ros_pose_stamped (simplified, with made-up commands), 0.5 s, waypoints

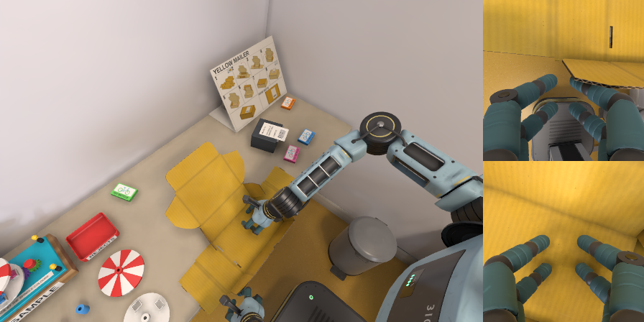R 506 -33 806, 39 15 -91, 36 -93 0, 29, tips 19 -22 131, 19 23 131, -19 22 131, -19 -22 131. L 362 178 801, 39 -23 -89, 2 -97 26, 13, tips 19 14 131, 19 -15 131, -19 -14 131, -19 14 131. Base. Camera 331 249 1595, 38 -46 -80, -75 -66 3
right_pose: {position: {x: 0.5064, y: -0.0330, z: 0.8060}, orientation: {x: -0.960, y: -0.180, z: -0.211, w: 0.040}}
right_gripper: {position: 0.0289}
right_thumb: {thumb_x: 0.0189, thumb_y: -0.0225, thumb_z: 0.1314}
right_index: {index_x: 0.0186, index_y: 0.0226, index_z: 0.1311}
right_middle: {middle_x: -0.0186, middle_y: 0.0220, middle_z: 0.1311}
right_ring: {ring_x: -0.0186, ring_y: -0.0222, ring_z: 0.1311}
left_pose: {position: {x: 0.3623, y: 0.1780, z: 0.8015}, orientation: {x: 0.972, y: 0.037, z: 0.195, w: 0.125}}
left_gripper: {position: 0.0126}
left_thumb: {thumb_x: 0.0187, thumb_y: 0.0143, thumb_z: 0.1311}
left_index: {index_x: 0.0186, index_y: -0.0146, index_z: 0.1311}
left_middle: {middle_x: -0.0186, middle_y: -0.0142, middle_z: 0.1312}
left_ring: {ring_x: -0.0186, ring_y: 0.0143, ring_z: 0.1308}
base: {forward: 0.0000, left: 0.0000, turn_left: 0.000}

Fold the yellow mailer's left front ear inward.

right_pose: {position: {x: 0.5064, y: -0.0331, z: 0.7965}, orientation: {x: -0.960, y: -0.180, z: -0.212, w: 0.041}}
right_index: {index_x: 0.0186, index_y: 0.0232, index_z: 0.1315}
right_middle: {middle_x: -0.0186, middle_y: 0.0290, middle_z: 0.1331}
right_ring: {ring_x: -0.0186, ring_y: -0.0312, ring_z: 0.1330}
left_pose: {position: {x: 0.4421, y: 0.1418, z: 0.8281}, orientation: {x: 0.956, y: 0.038, z: 0.099, w: 0.274}}
left_gripper: {position: 0.0128}
left_thumb: {thumb_x: 0.0187, thumb_y: 0.0138, thumb_z: 0.1313}
left_middle: {middle_x: -0.0186, middle_y: -0.0139, middle_z: 0.1314}
left_ring: {ring_x: -0.0186, ring_y: 0.0142, ring_z: 0.1309}
base: {forward: 0.0000, left: 0.0001, turn_left: 0.000}
